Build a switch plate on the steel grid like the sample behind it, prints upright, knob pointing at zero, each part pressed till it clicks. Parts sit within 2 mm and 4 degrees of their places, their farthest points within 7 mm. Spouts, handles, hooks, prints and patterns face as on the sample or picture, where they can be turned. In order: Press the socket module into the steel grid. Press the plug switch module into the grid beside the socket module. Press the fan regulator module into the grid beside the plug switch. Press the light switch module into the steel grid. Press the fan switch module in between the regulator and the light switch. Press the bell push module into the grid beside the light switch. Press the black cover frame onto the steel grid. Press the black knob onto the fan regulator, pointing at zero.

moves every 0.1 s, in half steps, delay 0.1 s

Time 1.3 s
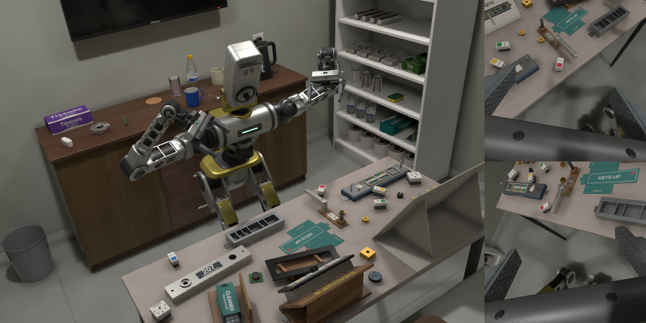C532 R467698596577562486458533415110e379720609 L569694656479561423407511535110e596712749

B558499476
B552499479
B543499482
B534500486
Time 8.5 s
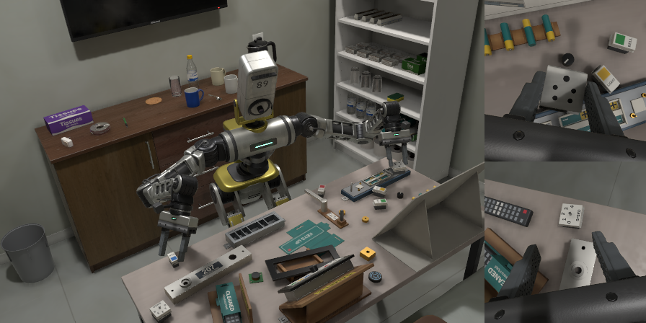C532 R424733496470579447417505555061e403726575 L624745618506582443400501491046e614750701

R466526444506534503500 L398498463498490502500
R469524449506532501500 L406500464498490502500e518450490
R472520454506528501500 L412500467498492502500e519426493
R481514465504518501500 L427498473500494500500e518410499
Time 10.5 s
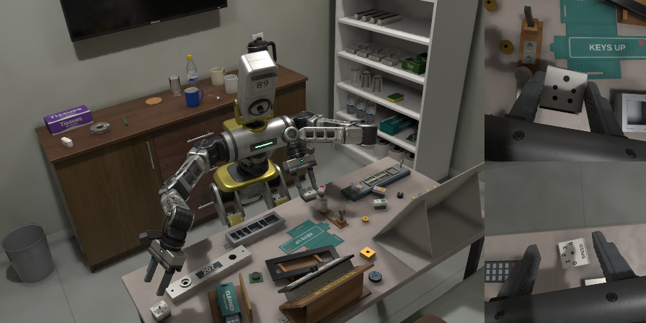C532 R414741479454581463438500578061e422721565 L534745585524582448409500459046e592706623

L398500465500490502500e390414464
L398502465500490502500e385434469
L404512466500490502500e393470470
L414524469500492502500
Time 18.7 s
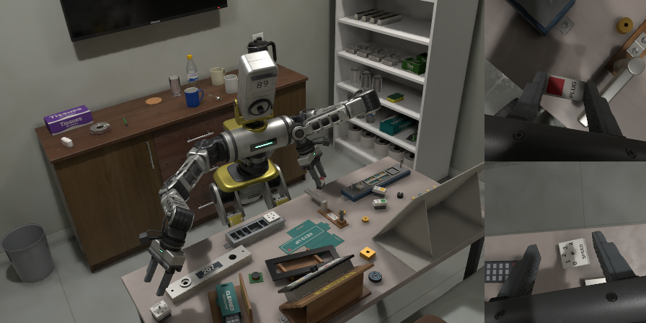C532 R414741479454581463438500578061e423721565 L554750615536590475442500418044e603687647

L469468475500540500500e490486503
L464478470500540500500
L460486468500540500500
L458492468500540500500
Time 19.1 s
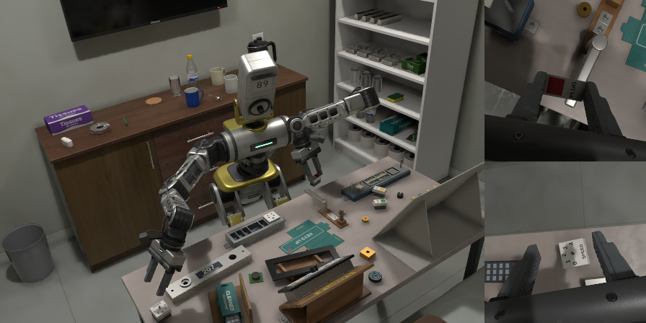C532 R414741479454581463438500578061e423721565 L547745610528590466423500436044e601685646

L458498468500538500500
L458500468500538500500
L458500468500540502500
L458500468500540502500
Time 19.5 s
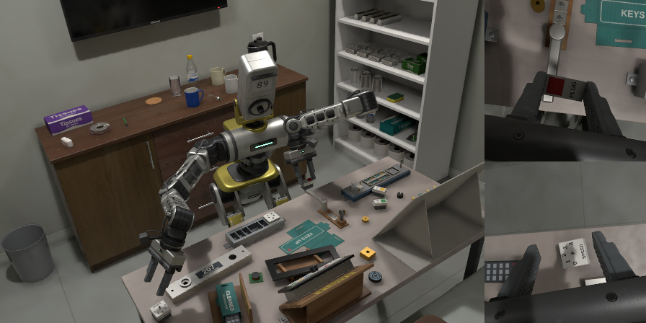C532 R414741479454581463438500578061e423721565 L538745603517590460408500461044e599687641

L458500470500540500500
L458500470500540500500
L458500468500538502500
L458500468500538502500
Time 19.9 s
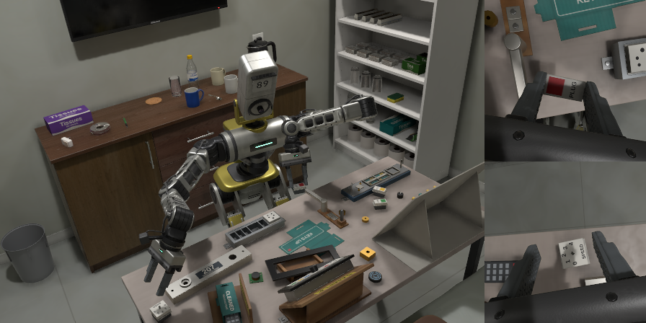C532 R414741479454581463438500578061e423721565 L529745596505590457401500489044e597690636

L458502470498540500500e489510480
L458500470498540500500e488510482
L458500470500540500500e489514480
L458500470500540500500
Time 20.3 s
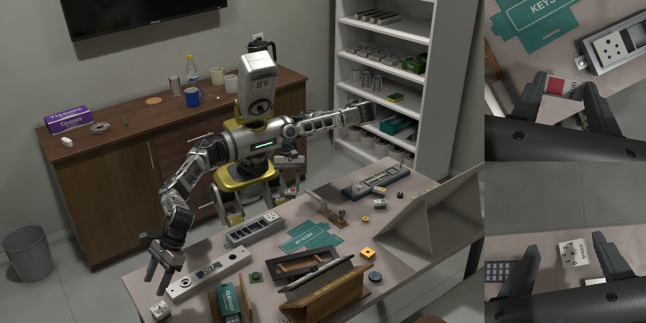C532 R414741479454581464438500578061e423721565 L520745590492590457402500518044e594693631

L458500470500540500500
L458500470500540502500
L458500470500538502500
L458500470500538500500
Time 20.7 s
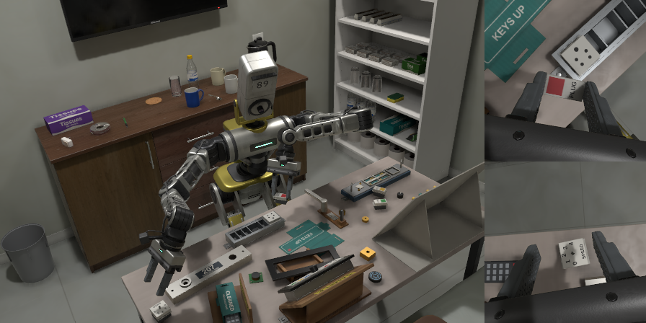C532 R414741479454581463438500578061e423721565 L511745583480590462411500546044e591697626

L458500470500540500500
L458502470500540500500
L458504470498540502500
L458508470498540502500
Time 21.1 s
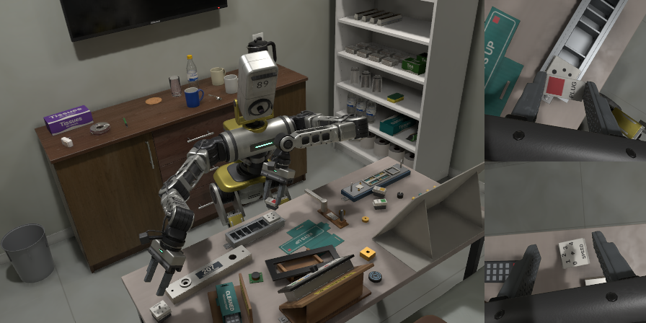C532 R414741479454581463438500578061e423721565 L502746576470590469428500570044e586702620

L464516472500536500500
L469524477500532500500
L478530485500524500500
L489530492500514500500
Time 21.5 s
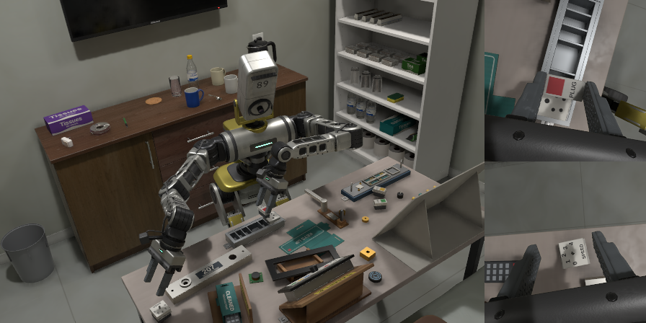C532 R414741479454581463438500578061e423721565 L495751572463590477447499585044e581708615

L496518497500506500500
L500506500
hold
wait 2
L500506498498500500500
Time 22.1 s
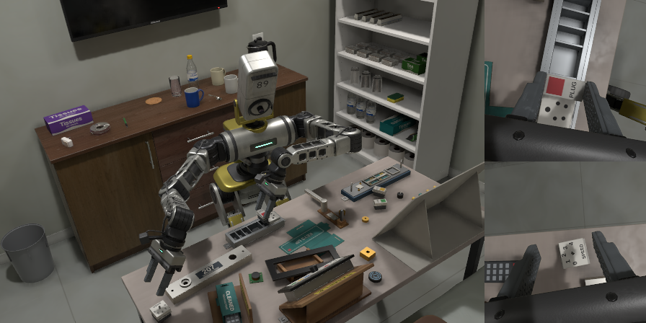C532 R414741479454581463438500578061e423721565 L495753571462590479449499586044e580710615

L500512498
L500516498
L500516500500498500500
L500520500
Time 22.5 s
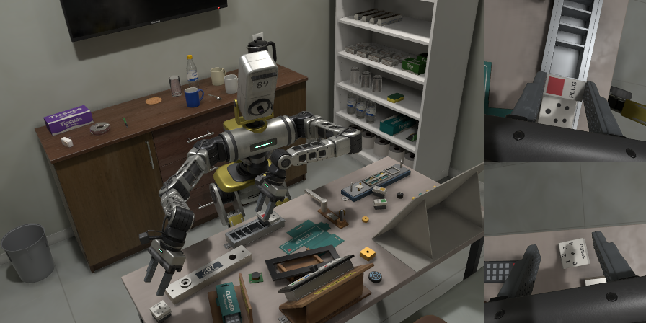C532 R414741479454581463438500578061e423721565 L495755571462590478449500586044e581711614

L500522500
L500526500
L500532500
L500540500500500500500
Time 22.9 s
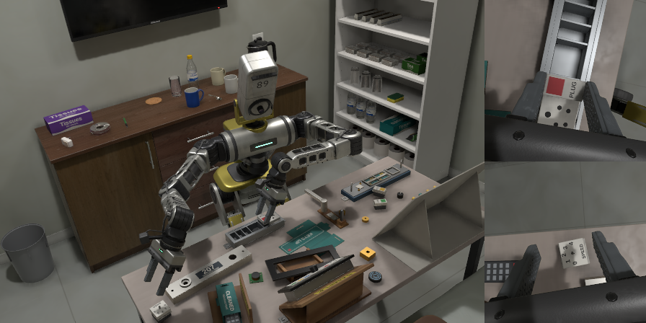C532 R414741479454581463438500578061e423721565 L495759571462590477448500586044e581713614

L500540500
L500542500
L500532500
hold
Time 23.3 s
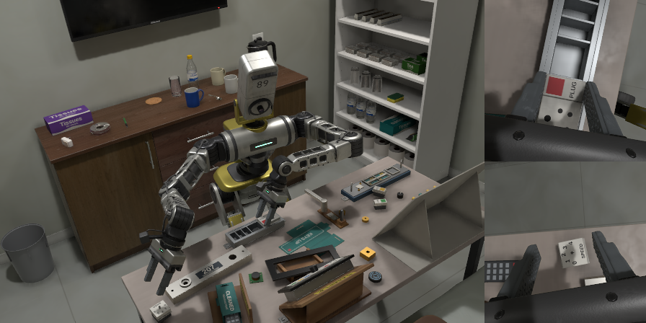C532 R414741479454581463438500578061e423721565 L495761571461589475448501586044e582715615

hold
L500518500502500498500
L500508500500500500500
L500504500
L500502500500500500512
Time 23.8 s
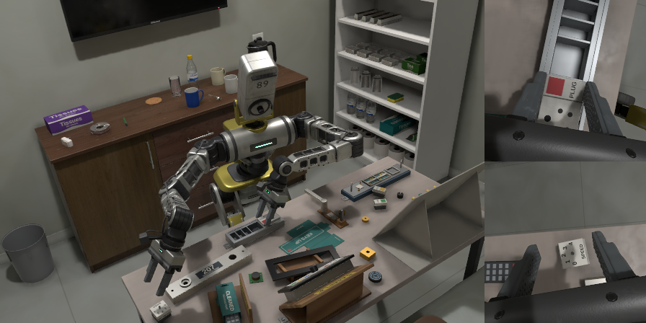C532 R414741479454581463438500578061e423721565 L495761571461589475448501586044e582715615

L500500500
hold
hold
L500500500
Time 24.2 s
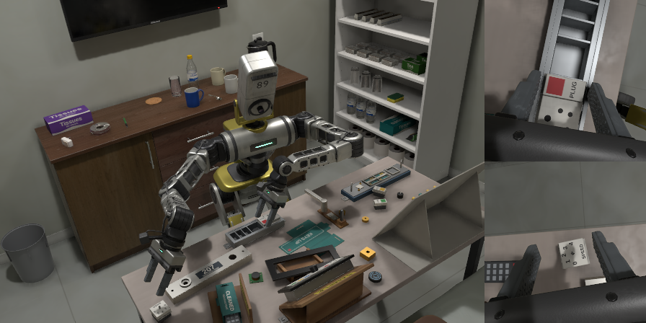C532 R414741479454581463438500578061e423721565 L495761571461589475448501586056e582715615

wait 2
R500524500 L500480500
R500548500 L502456500
R500568500500498500500 L512432504498496500500e510458514
R500572500 L527420508498492502500
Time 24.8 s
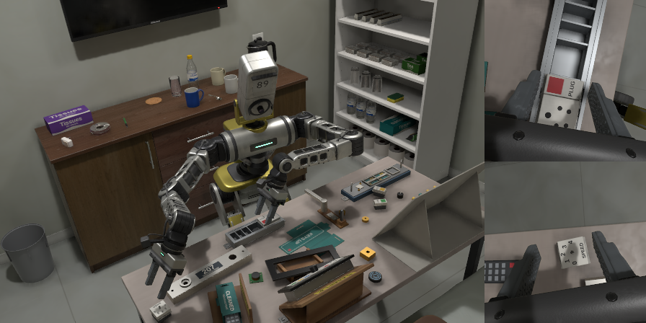C532 R414747479454581463438500578061e420725566 L496755571461589475448501585056e583710616

R500560500 L552430518500490502500
R500540500 L575454525500492502500
R502520500 L589478529498492502500
L589492529498492502500
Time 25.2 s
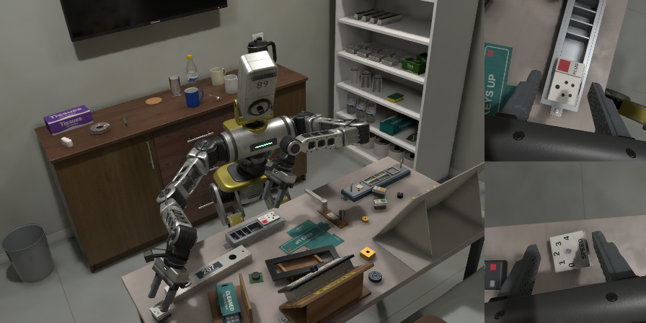C532 R415759479454581463437500578061e419730567 L508743575461588471443501582056e595706625

L575500525500494502500
L554502518
L527502508
L508500503
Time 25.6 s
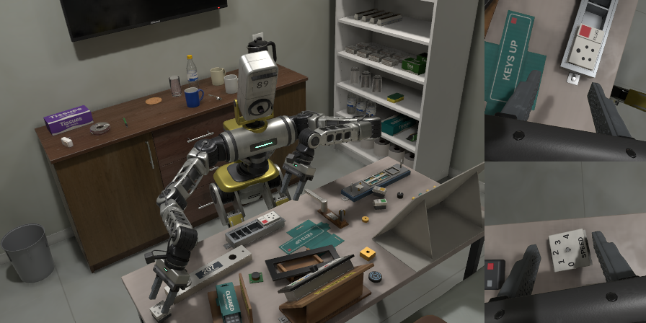C532 R415759479454581463437500578061e419730567 L522742580461587469440501580056e604709634

hold
L500500500
R500502500
R498510500
R496520499
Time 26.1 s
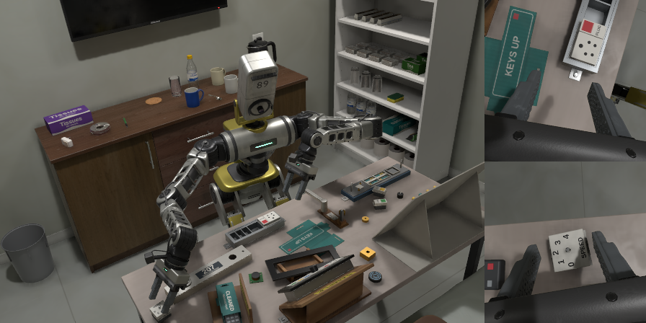C532 R415759479454581463437500578061e418731567 L523742580461587469440501580056e604708634

R496522499
R498520500
hold
R500504500
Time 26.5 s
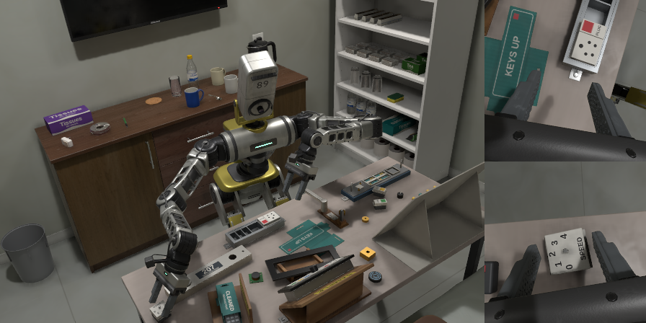C532 R414763479454581463437500578061e418732567 L523742580461587469440501580056e604708634

hold
R500502500500500500460
R500502500500500500460
R500500500500500500460
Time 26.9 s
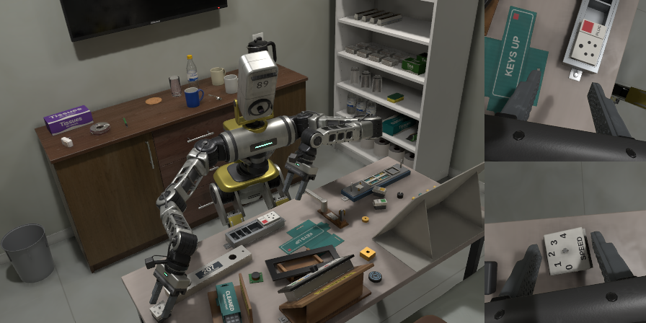C532 R414764479454581463437500578044e418732567 L523742580461587469440501580056e604708634

R500500500500500500490
R500500500500500500490
R500500500500500500490
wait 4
R500476500 L521500507500496500500
R504450503 L546498515500494502500
R516422516500502500500 L573498525498492502500
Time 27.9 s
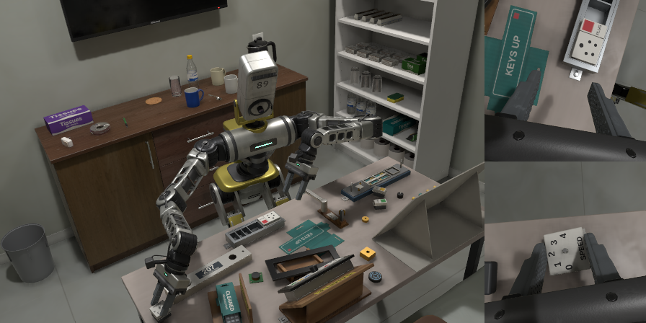C532 R414761479454581463437500578044e418730567 L525742581462587469438501579056e607709638

R529416535500504500500 L591500529498490502500
R548434558500504500500 L600500533500488502500e553518597
R564464576500504500500 L602498533499488504500e544516601
R570488585502504500500 L602498533498488502500
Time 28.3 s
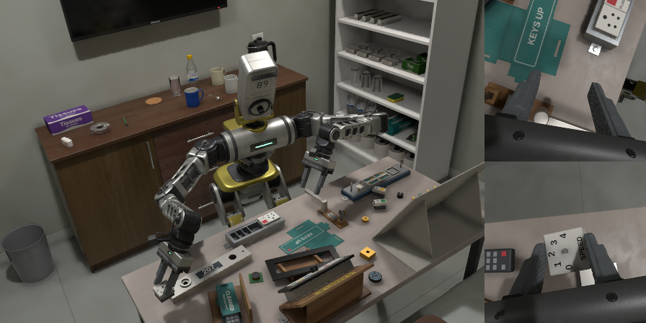C532 R422746488454581463439501579044e415728568 L545742587463586465432501574056e617713657

R572496585502504500500e480498509 L600500533498488502500
R573500583500504500500 L594500532500488502500
R567502581500504500500 L591498529500490502500
R569504581502504498500e486418510 L593498530498490502500
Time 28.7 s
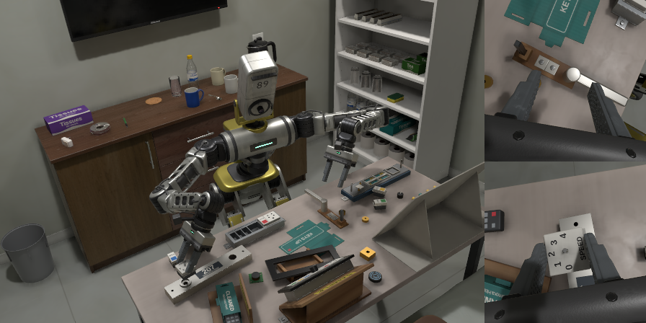C532 R437744506452580464440501580044e411723570 L566741594464584460426501568056e621718677

R570504585504506499500e499414508 L598500533498488502500
R574504590502506498500e516428502 L602498535498488502500
R576504590502504498500e526438500 L602498533498488502500
R574504590502504498500e539440498 L602498533498488502500
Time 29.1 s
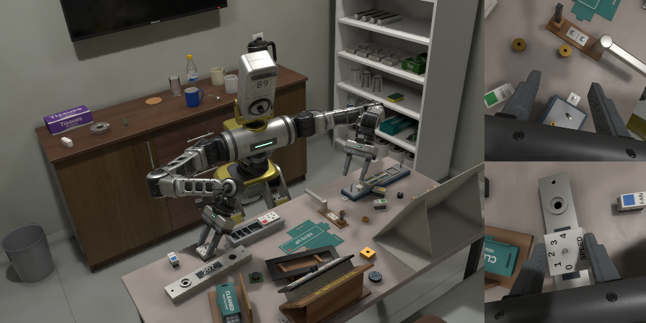C532 R454745526452581466443501582044e413707570 L589741602466583455420501560056e620720694

R574502590502506498500e547448495 L600500533500488502500
R574502588e557446496 L585500527500490502500
R576502588502504500500e567440500 L564500521500494500500
R576502590502506500500e576434507 L538500514
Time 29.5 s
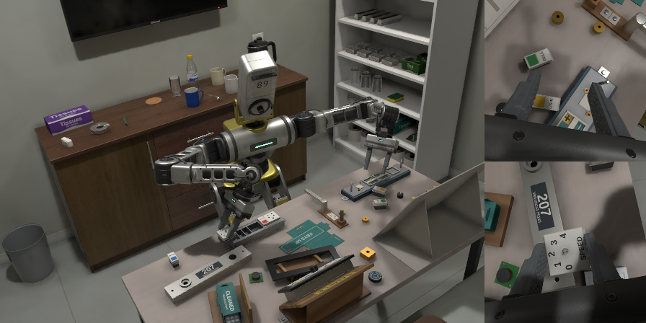C532 R467745542451581467445501583044e425696570 L606741608468582452417500555056e618721702

R576504590e585430516
R571512583500504498500e585430525 L502500500
R564522574500504498500e585444527
R545532553e565474514
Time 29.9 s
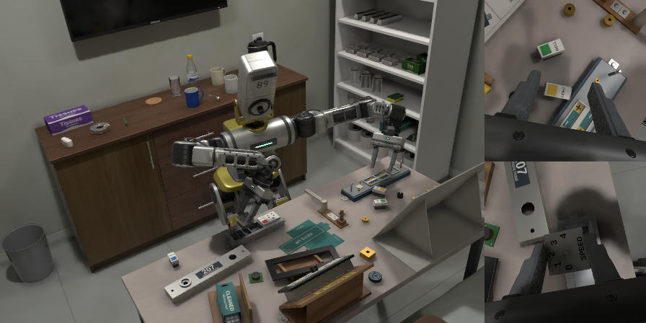C532 R484747562450581469448501585044e443682574 L609741609469582452416500555056e618721702

R523536526502502500500e536502499
R507528507e513510494
Re503506496
R500502500500500498500
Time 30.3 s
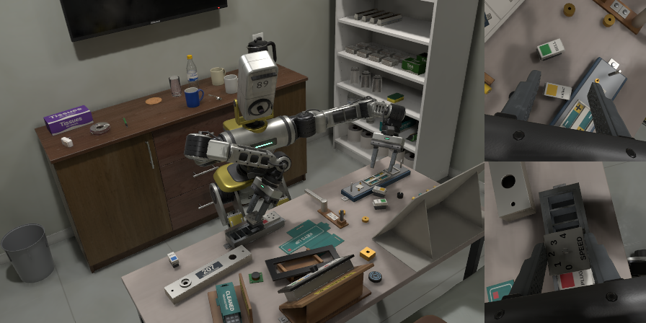C532 R487752566449581470449500586044e448682574 L609741609469582452416500555056e618722702

R500500500
hold
R500504500
R500510500
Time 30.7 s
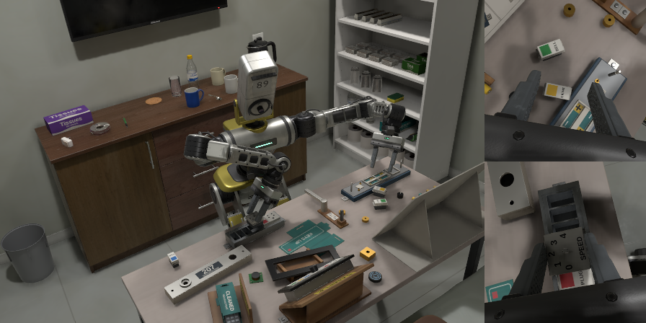C532 R487752566450581470448500586044e448682574 L609741609469582452416500555056e618722702

R498516500
R500518500
R500520500
R500520502
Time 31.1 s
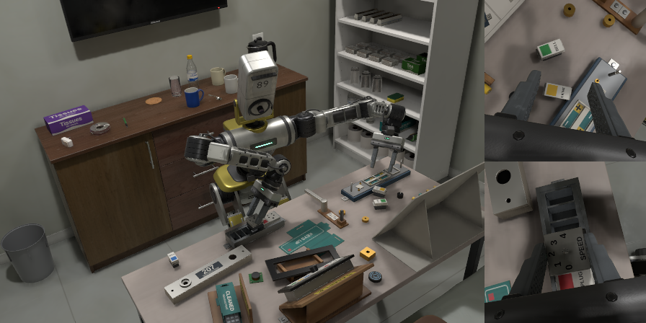C532 R487756566450581470449500586044e448684573 L609741609469582452416500555056e618722702

R500524502
R500532500
R500538500
R500538500
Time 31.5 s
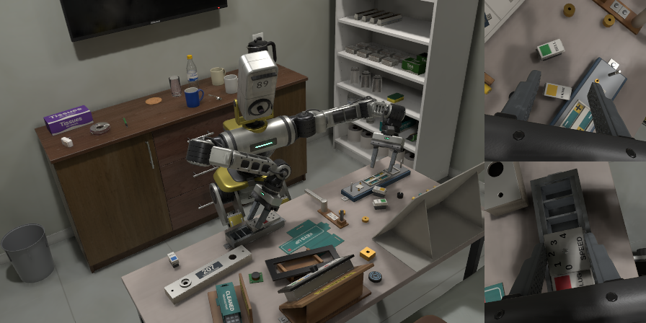C532 R487761566450581470449500586044e450687571 L609741609469582452416500555056e618721702

R502542500
R502540500505500497490
R500536500505500495490
R500536500505500495490e499510496
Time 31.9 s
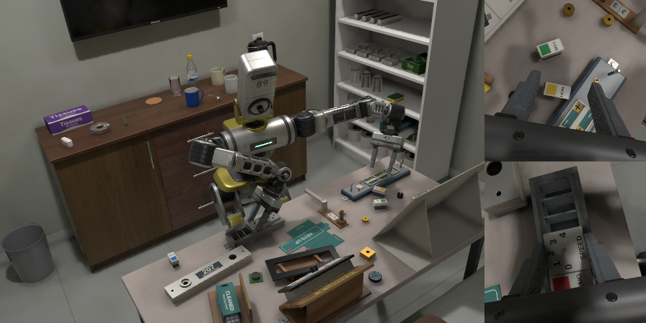C532 R487762566448579468449501586044e451687571 L609741610469582452416500555056e618721702

Re499510496
hold
hold
R500522500503500496500
R500510500500500498500
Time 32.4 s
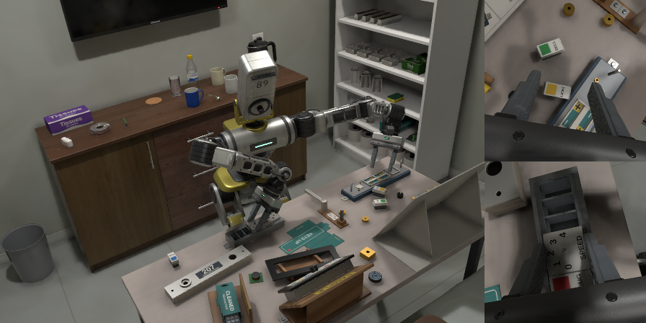C532 R487762566448579468449501586044e452687572 L609741610469582452416500555056e618722702

R500504500
R500502500500500500517
hold
hold
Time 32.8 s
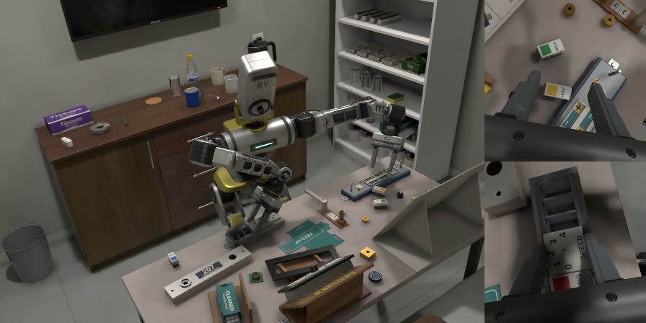C532 R487762566448579468449501586060e452687572 L609741609469582452416500555056e618722702

hold
hold
hold
R500482502 L500524498
R498456500500496498500 L501548496
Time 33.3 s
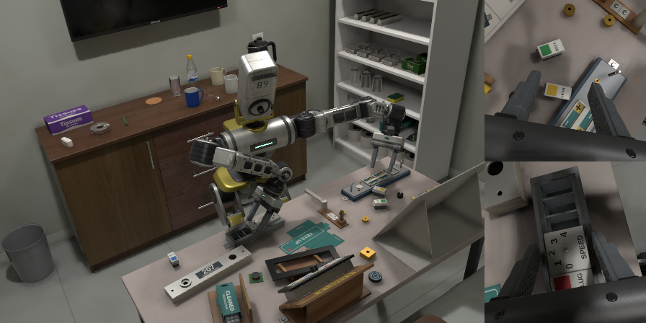C532 R487761566448579468449500586061e452686572 L609742609469582452416500555056e618722703

R496426497500486498500 L500568498500500502500
R491412495500478500500e458444536 L500572500
R472412486500472500500e439438546 L500562500
R447426478500470500500e410462537 L500542500
